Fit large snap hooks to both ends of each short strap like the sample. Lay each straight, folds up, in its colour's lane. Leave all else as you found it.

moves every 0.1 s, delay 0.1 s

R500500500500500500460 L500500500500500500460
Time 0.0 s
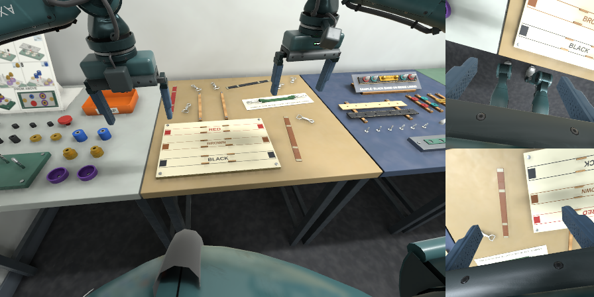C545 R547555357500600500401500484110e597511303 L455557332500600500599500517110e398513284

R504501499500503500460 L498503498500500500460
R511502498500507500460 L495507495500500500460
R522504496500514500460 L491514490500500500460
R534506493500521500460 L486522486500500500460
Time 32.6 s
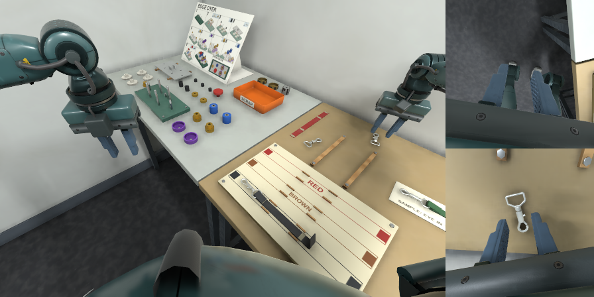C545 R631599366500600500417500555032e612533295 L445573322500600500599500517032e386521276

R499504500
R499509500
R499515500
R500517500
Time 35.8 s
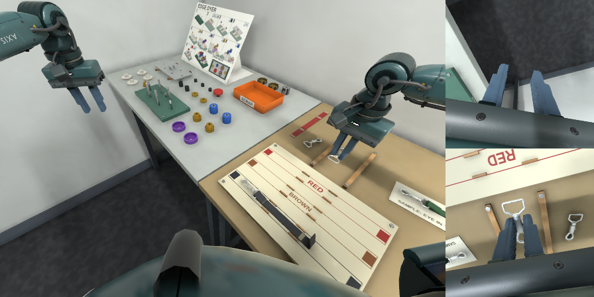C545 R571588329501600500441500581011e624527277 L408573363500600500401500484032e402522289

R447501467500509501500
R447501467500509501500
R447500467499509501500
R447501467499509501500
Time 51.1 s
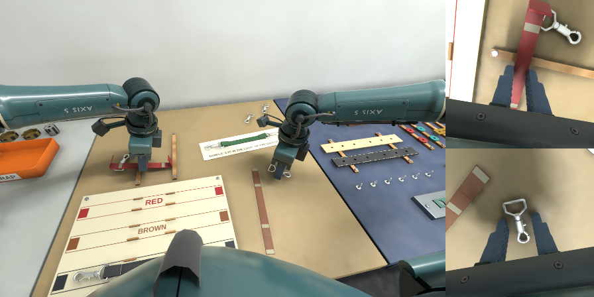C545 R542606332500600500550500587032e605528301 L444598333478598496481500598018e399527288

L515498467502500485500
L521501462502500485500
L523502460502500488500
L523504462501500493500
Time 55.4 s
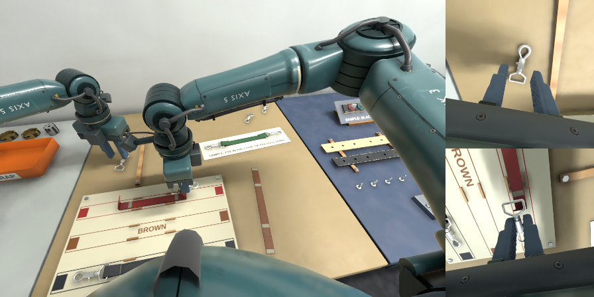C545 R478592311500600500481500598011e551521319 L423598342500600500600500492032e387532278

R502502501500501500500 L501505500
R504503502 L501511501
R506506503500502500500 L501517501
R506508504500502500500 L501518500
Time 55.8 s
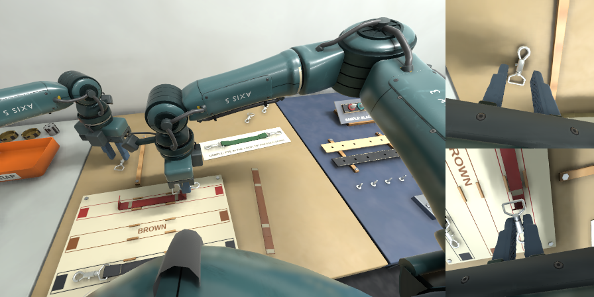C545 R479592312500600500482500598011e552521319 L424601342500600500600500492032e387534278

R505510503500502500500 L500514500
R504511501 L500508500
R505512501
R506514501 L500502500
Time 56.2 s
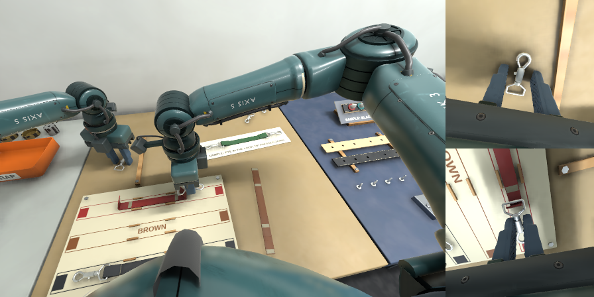C545 R481597313500600500484500599011e554524319 L424606342500600500600500492031e387536279

R506515502
R505514501
R503510501
R502506501
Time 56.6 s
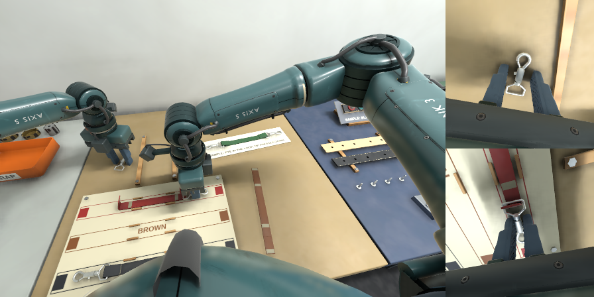C545 R483603313500600500484500599011e555527319 L424606342500600500600500492032e387536279

hold
hold
R501504501500500500521 L500502500500500500468
hold
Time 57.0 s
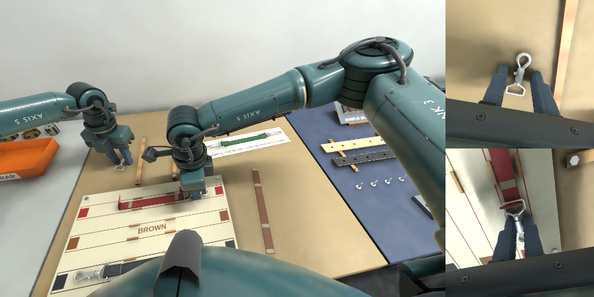C545 R484603314500600500484500599015e555527320 L424606342500600500600500492032e387536279

R501504499 L500501500
hold
hold
hold
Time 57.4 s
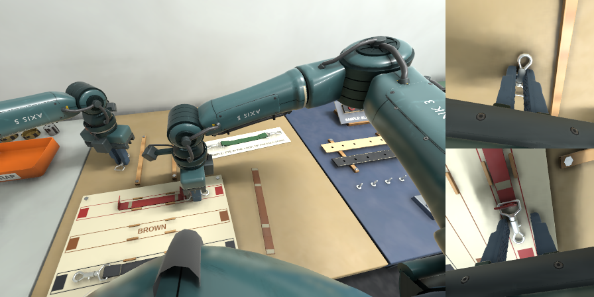C545 R483603314499600501484499599031e555527319 L424606342500600500600500492011e387536279

R501500495
R501494494
R499484492500499500500
R497475487e497482498
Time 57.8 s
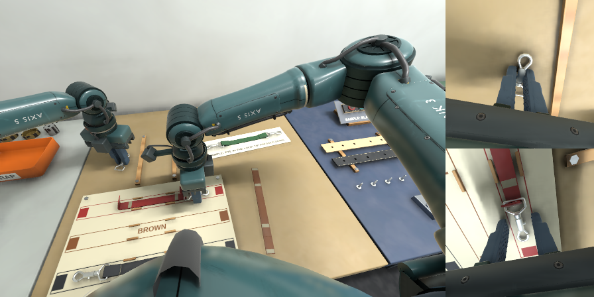C545 R484600312500600500483500599032e556525319 L424606342500600500600500492011e387536279

R491476484500498500500
R484483486
R480494490
R480503494
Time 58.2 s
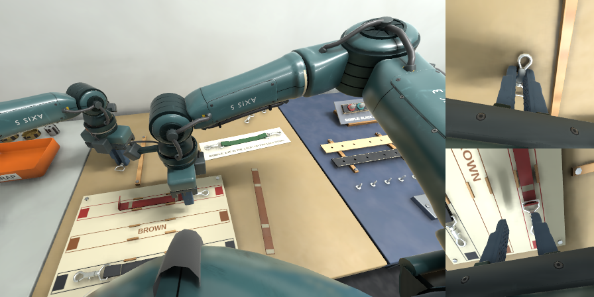C545 R478593307500600500482500598032e550521318 L424606342500600500600500492011e387536279

R483509497
R486510498
R489511498
R491513499
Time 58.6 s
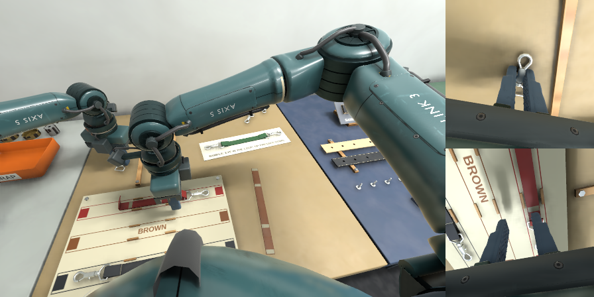C545 R472597305500600500482500598032e543523318 L424606342500600500600500492011e387536279

R495514499
R498514500
R500512500
R501509500
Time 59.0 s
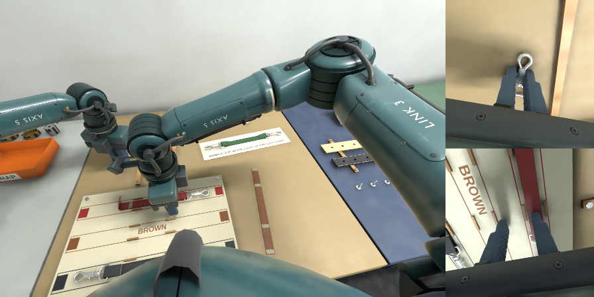C545 R470602305500600500482500598032e541526318 L424606342500600500600500492011e387536279

R501508500
hold
hold
R501503500 L500497500
R502497500 L500491500
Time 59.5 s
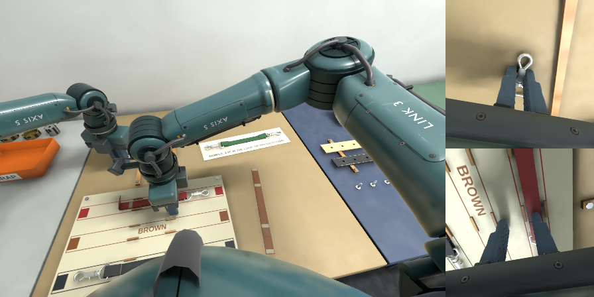C545 R470602305500600501482499598032e541526318 L424606342500600500600500492011e387536279

R505487500499496500500 L501481498500496500500
R511477500499492500500 L502473493500490500500
R522473501500484500500 L504469485500479500500e492483491
R533475501500476500500 L506470477499469500500e489483487
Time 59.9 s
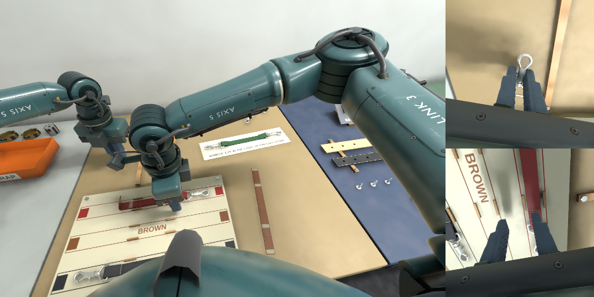C545 R475594305500600500470500595032e547522318 L425596339500600500600500507011e385531276

R544482502500467500500 L509476470499459500500e488487485
R552489502500461499500 L510483466500452500500e488490484
R556495502500457499500 L510491464500448500500
R557499502500456500500 L510497463500448500500
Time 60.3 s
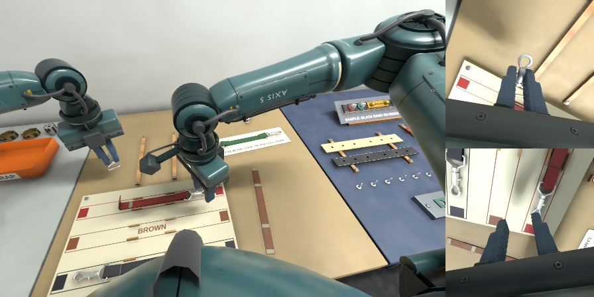C545 R496588306500600500426499567032e568519317 L429588326500600501575500566011e380526269

R556506503500458499500 L510502463499448500500
R553513503500460499500e553506482 L511504464499449500500
R545519502500465499500e545508482 L510507467500452500500
R537521501500472499500 L508508472500458500500
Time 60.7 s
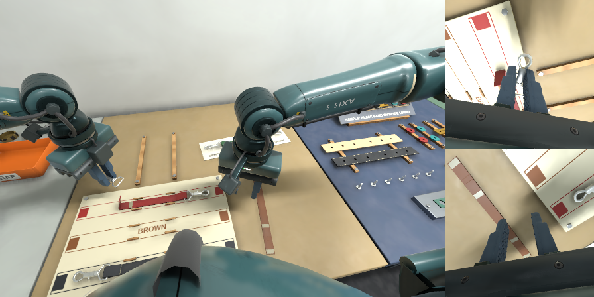C545 R517593307499600500401499517032e591522310 L433589311499600500514500599011e376527263

R525519501499481499500 L505507479500469499500e497500493
R516514501499488499500 L504506486500480499500
R507508500500494500500 L502503493500490500500
R502503500
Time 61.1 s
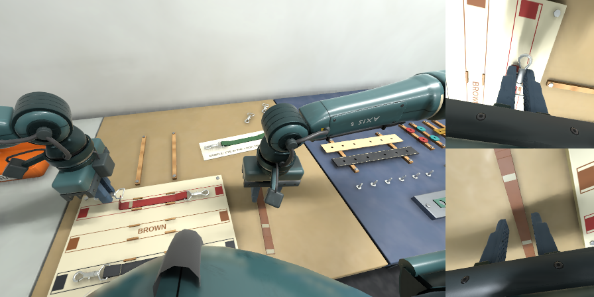C545 R525599307500600500400500496032e598526306 L435592304500600500481500598011e374527261

hold
hold
R499505500 L498503500
R499511501500501500500 L497505499
R499516501 L496509498
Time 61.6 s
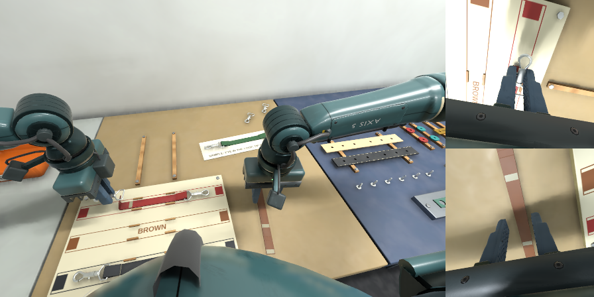C545 R525600307500600500400500497032e597527307 L434592304500600500481500598011e374528261

R500517501 L496511498
R500514500 L496513499
R500508500 L495514500
R500504500 L494516499
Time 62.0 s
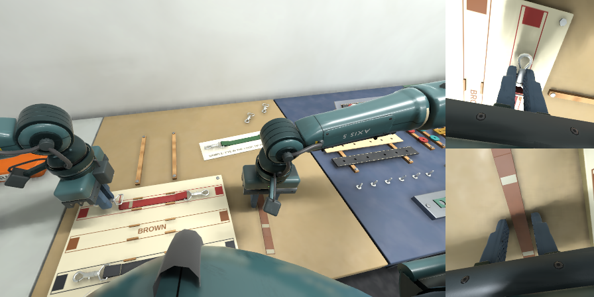C545 R525606307500600500400500497032e597530308 L433597304500600500481500598011e373530260

L494517499
L496513499
L498508500
hold
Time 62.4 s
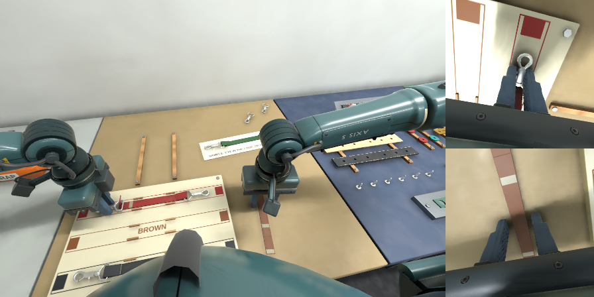C545 R525606307500600500400500497032e596530308 L430603303500600500481500598011e373532259

hold
R500503500500500500468 L499503500500500500521
R500501500 L499502500
L500497498
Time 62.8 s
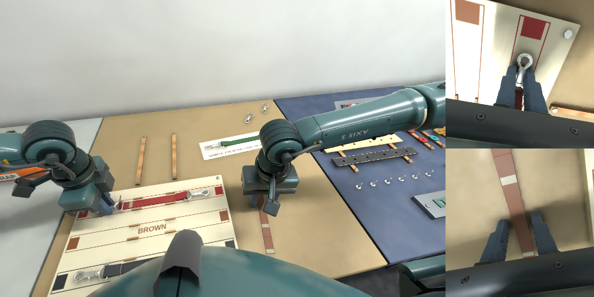C545 R525606307500600500400500497025e596529308 L430603304500600501481499598020e372532258

R500501500 L503489495
L507478492
L511474489
L517480492
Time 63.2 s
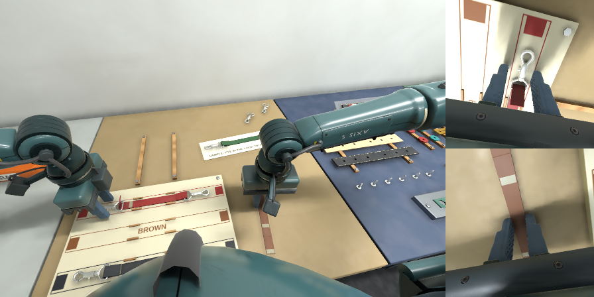C545 R525606307500600500400500497018e596529308 L432597301500600500481500598032e372530257

L521490497
L521500501e512494520
L519506503e511498519
L515509504
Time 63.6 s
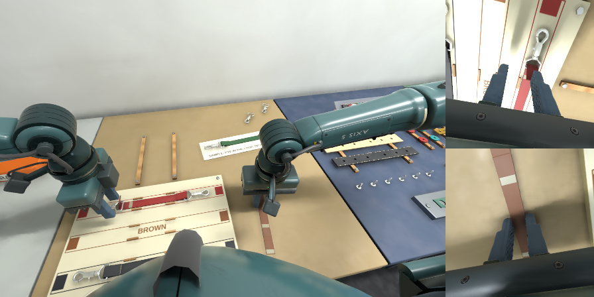C545 R525606307500600500400500497018e596529308 L440593300500600500481500598032e376528265

L512510503
L509512502
L507514501
L504514500
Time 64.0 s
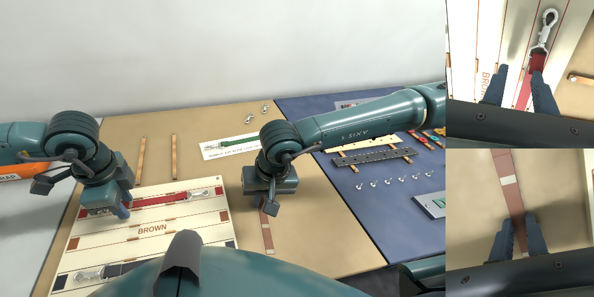C545 R525606307500600500400500497018e596530308 L445598301500600500481500598032e379530269

L501513500
L499510500
L499508500
L499508500
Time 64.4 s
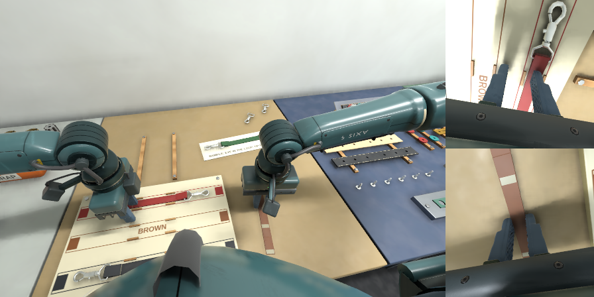C545 R524606307500600500400500497018e596530308 L446602301500600501481499598032e379532270

hold
L499508500
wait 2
R500496501 L499504500
R500490501500501500500 L499498500
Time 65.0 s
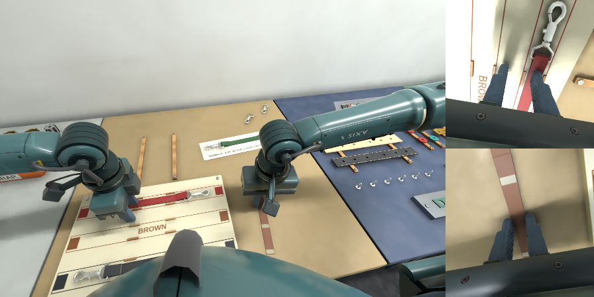C545 R524606307500600500400500497018e596530308 L446602301499600501481498598032e379532270

R501479505500505500500 L499487500
R503471510500511500500 L499474500
R506468519500522500500 L500462500
R509470528500533500500 L500456500e500477496
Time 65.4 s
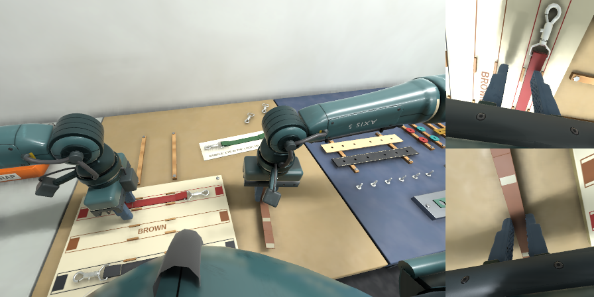C545 R525597310500600500400500508018e599525305 L445595301500600500481500598032e379528268

R512477538500543500500e507488493 L500456500
R514485543500549500500 L500460499
R515493546500552500500 L500471500
R515498546500552500500 L500482500
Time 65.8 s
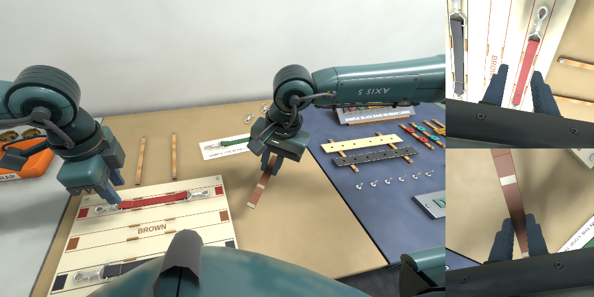C545 R531588326500600499425500566018e601522303 L445577301500600501481499598032e379520266

R515500547500553500500 L500491500
R514500547501553500500e494498504
R514500546501553500500e491498506
R514500546501552500500e488499508
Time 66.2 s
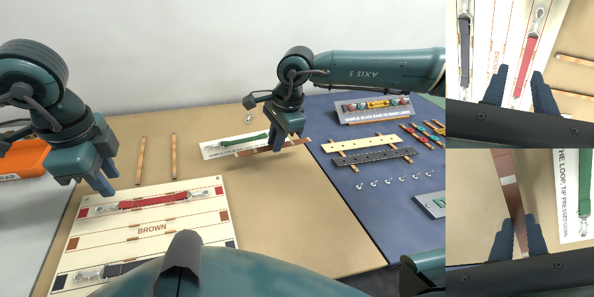C545 R537588345499600500491500600018e599522305 L445573301500600500481500598032e379519266

R514501542500548500500e486499509
R512500537500543500500e487500508
R508499528501532499500
R505500518501521499500
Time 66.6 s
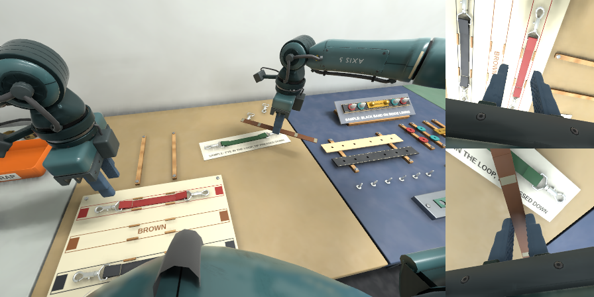C545 R543588362499600499555501584018e593522309 L445573301500600500481500598032e379519266

R503500509501510500500
hold
R500500500500500500500
hold
